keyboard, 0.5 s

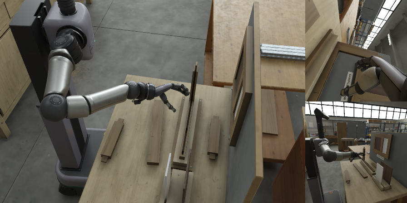R 101 936 848, 75 52 -40, 59 -28 75, 70, tips 12 -2 104, 18 81 105, 3 80 106, -11 81 102. Base. Camera 1969, 0 74 67, 100 1 0

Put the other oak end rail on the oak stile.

> d59 f20 s48 i23 e23 j15 x1
